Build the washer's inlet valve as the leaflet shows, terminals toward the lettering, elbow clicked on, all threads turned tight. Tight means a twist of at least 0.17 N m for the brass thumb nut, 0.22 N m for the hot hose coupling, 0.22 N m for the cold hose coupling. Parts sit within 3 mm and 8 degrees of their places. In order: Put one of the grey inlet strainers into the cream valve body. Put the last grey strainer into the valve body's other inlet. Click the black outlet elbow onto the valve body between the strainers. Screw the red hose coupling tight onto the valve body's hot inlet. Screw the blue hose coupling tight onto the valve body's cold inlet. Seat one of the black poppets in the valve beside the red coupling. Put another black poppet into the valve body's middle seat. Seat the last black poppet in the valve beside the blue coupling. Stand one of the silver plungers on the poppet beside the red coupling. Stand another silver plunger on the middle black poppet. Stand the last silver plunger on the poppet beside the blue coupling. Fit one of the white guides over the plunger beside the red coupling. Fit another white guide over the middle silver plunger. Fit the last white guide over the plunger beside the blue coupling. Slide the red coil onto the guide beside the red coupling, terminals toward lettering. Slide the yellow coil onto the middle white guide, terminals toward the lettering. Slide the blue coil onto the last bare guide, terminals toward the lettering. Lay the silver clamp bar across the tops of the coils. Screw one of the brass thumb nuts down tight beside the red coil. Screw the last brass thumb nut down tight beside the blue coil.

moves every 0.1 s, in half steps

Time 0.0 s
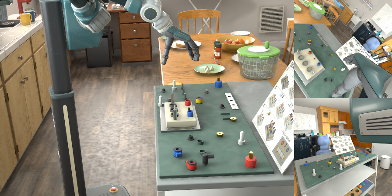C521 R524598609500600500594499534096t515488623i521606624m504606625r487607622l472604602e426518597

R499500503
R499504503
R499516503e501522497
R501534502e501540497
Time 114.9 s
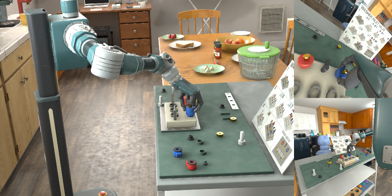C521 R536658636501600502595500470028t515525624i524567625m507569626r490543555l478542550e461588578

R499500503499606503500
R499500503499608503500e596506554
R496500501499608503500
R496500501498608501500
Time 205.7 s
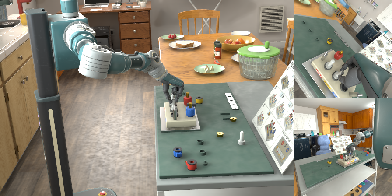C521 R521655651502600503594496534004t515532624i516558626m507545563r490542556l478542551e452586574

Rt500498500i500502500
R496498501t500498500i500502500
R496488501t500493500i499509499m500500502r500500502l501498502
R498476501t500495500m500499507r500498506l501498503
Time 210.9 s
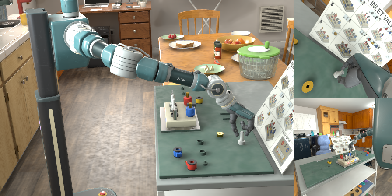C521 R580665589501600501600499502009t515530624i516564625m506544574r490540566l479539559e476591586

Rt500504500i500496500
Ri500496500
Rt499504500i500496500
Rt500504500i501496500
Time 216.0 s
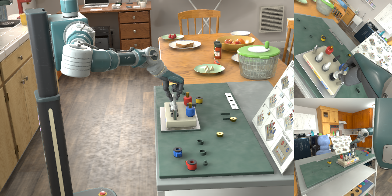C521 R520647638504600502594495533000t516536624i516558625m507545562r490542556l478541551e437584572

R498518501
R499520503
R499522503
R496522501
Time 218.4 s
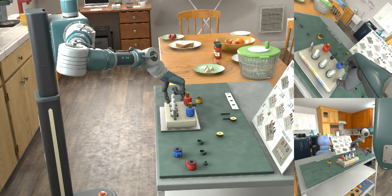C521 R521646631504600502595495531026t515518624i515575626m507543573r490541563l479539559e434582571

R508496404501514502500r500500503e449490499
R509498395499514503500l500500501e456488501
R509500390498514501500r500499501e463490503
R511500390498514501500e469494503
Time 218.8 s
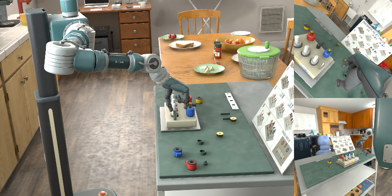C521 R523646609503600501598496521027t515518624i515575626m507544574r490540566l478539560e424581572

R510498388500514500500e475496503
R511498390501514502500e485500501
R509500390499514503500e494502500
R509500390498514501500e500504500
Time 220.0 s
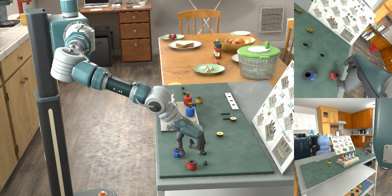C521 R529662550501600501600499496027t515518624i515575626m507544574r490540566l478539560e429586571

R499512498
hold
hold
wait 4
R498498505
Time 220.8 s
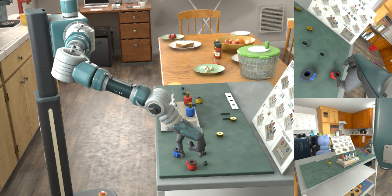C521 R529663549501600500600499496027t515518624i515575626m507544574r490540566l478539560e430587571

hold
hold
hold
R501508502
R501516502
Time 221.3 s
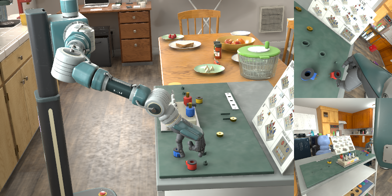C521 R529663550501600500600499496027t515518624i515575626m507544574r490540566l478539560e430587571

R501522504
R499522504
R499520503
R499518503
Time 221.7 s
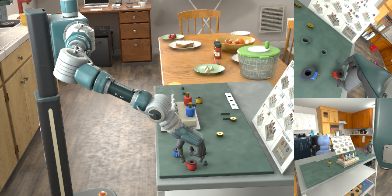C521 R529668550501600500600499496027t515518624i515575626m507544574r490540566l478539560e432588571

R499514503
R497508503
R499502503
hold
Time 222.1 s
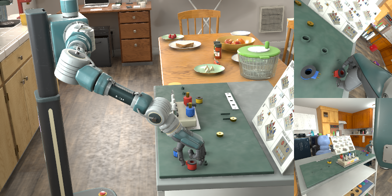C521 R529671550501600500600499496027t515518624i515575626m507544574r490540566l478539560e433588571

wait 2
Rt500505500i500494500
hold
Ri500494500
Rt500504500i500494500
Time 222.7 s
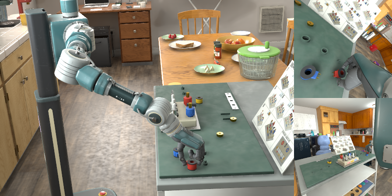C521 R529671550501600500600499496019t515522624i515570626m507544574r490540566l478539560e433588571

Ri500494500
Rt500504500i500496500
Rt500502500i500496499
Rt501508498i502490497m500500498r500500499l500500498
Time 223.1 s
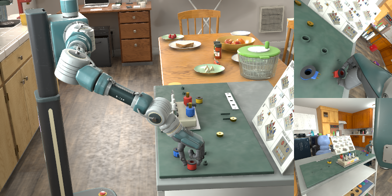C521 R530671550501600500600499496016t515524625i515567626m507544574r490540566l478539560e433588571

Rt501515496i502483495m500500497r500500497l501500497
Rt502517495i503483494m500500497
R499490503t502518496i503483495m500500497r500500497l501501497
R499480503i503483495m500500497r500500497
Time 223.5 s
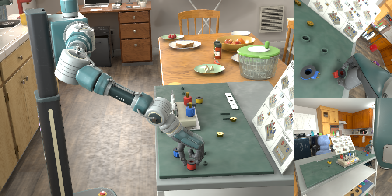C521 R530670549501600500600499496014t515525624i516565625m507544571r490540563l479539557e433588571

R498460505t501515497i501486496m500500497l500500498
R496438508500498500500t501509498i501490498m500500497r500500497l500500498
R497420520502496499500t501507498i501492498m500500497l500500498
R496412542502490499500m500500497r500501497l500501498
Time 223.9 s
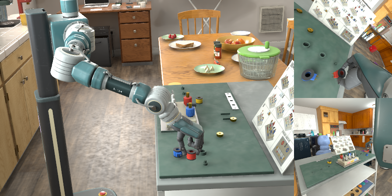C521 R529659551501600501600499497015t515525624i515566626m507544567r491540559l479540554e429586571

R495416563500484500500t501509498i501490497m500500497l500501498
R493426581500480500500t501512498i501489497
R493444592500478500500t501514497i501487496m500501498r499501499l500501499e479500501
R492462601500476500500t502516496i502486496l500501499
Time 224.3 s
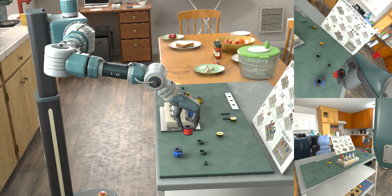C521 R528644566502600500599498511015t515525624i515565625m507544564r490541557l478541552e422583572

R492478607502474499500t502517495i503484495r499501499
R491490610502472499500t502518495i503483495r500501499
R492496612502472499500
R492500612500472500500t502517496r500501499
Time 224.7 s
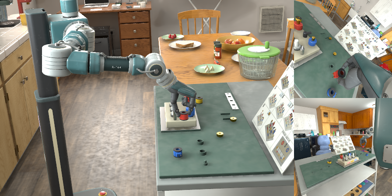C521 R526641589502600501595498530015t515525624i516565626m507545563r490542556l478542551e422582572

R492500612500472500500
R491500610502472499500e523508498
R492498612502472499500e529510498
R491498610502472499500e533506498
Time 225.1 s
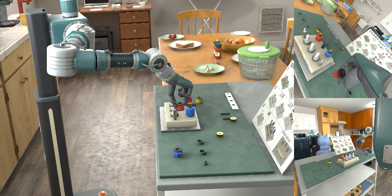C521 R524641612502600501587497548015t515525624i516565626m507545563r490543556l478542551e426583571

R492498612502472499500e540504498
R491500610502472499500e549508501
R491498610500474500500
R491500610500474500500t502514497i502485496
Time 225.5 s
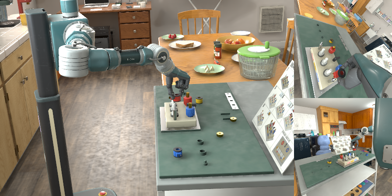C521 R523641634502600502576497565015t515525624i516565626m507545563r490543556l478542551e437584572

R492500612502472499500t502509498i501491497r500501500
R491498610502472499500t501507498i500492498
R489500600502476499500
R492506584502480499500i501492498
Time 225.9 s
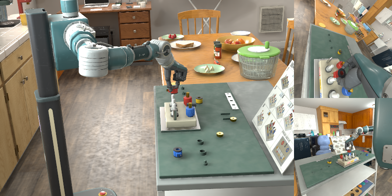C521 R521641656502600503562496578016t516524624i515565626m507545563r490543556l478542551e452585574

R493514558502486499500
R494518530500492500500
R495516510
hold
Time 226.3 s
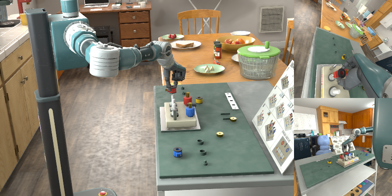C521 R520644664502600503557496582016t516524624i515565625m507545563r490543556l478542551e459587577

hold
hold
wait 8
R496502501501502504500
R496504501503502508500
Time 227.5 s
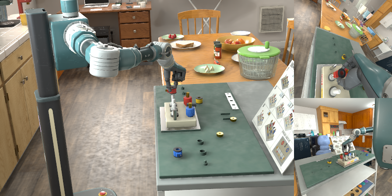C521 R520645664501600504557496582016t516524624i515565625m507545563r490543556l478542551e459587577

R496508501
R497510503
R497510503
R496510501
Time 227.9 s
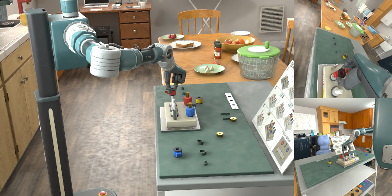C521 R520647664498600505558497582016t516524624i515565625m507545563r490543556l478542551e460587577

R498516501
R498520501
R498524501
R496524501
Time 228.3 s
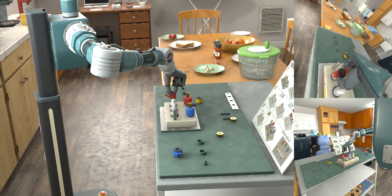C521 R520651664498600505558497582016t515524624i515565625m507545563r490543556l478542551e460587577

R496522501
R497518503
R499514503
R498510501
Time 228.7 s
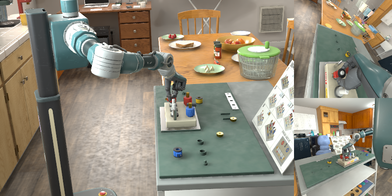C521 R520655664498600505558497582016t515524624i515565625m507545563r490543556l478542551e461588578

R496504501
Rt499508499m500500501r500499501
hold
hold
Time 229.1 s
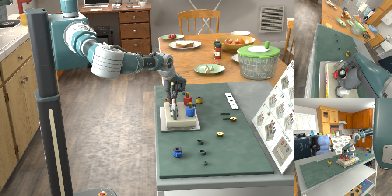C521 R520656664498600505558497582016t514524624i515565625m507545564r490542557l478542551e461588578

Rt501504499i501496499
Rt501500500i499500500m500500499r500501499
Rt501499500i500501500
Rt501498500i500502500
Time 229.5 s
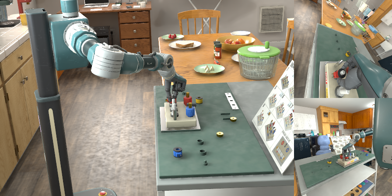C521 R520656664498600505558497582018t515523624i515567626m507545563r490543556l478542551e461588578

Rt500498500i500502500
Rt500497500i500502500
R498488501t500495500i500508500m500499504r500498503l500498502
R499474503t500497500i500507500m500498507r500497504l501497503
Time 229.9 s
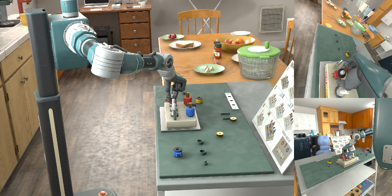C521 R520655664498600505558497582022t515520624i515570626m507544564r490543557l478541551e461588578

R500458506500504500500m499498507r500498507l501498505
R506454511498508501500m499500506
R519466523498516501500m500501505r500500504l500500502
R533482537499524498500l500500502
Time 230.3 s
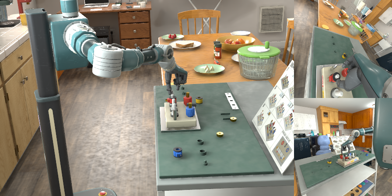C521 R522647666498600504562498578026t515518624i515575626m506543572r490540563l479539556e463588578

R545494548499532498500r500500502
R551496552497538499500r500500502l500500502e571508536
R551498552497540499500l500500502
R549498553497540499500
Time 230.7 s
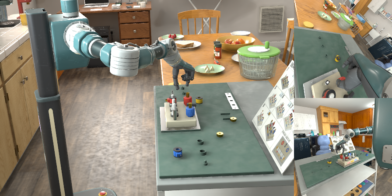C521 R533646676500600503580498560026t515518624i515576626m507544574r490540566l478539559e477590586

R547502553497540499500
R549506554497538499500
R551522554497538499500
R548542551497538499500
